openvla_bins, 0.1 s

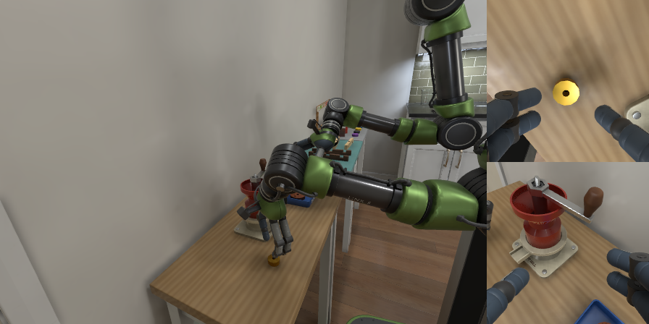R 171 3 784, -75 65 7, -29 -43 86, 70, tips 0 -44 145, 12 43 146, -12 43 147. L 73 202 598, 8 94 34, -40 -28 87, 48, tips 0 33 145, 12 -32 146, -12 -32 146. Camera 462, -8 -94 -34

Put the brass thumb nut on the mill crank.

128 128 128 128 128 128 140 128 128 128 128 128 128 128 128 128 128 128 127 128 128 128 97 128 128 128 128 128 128 128 128 128
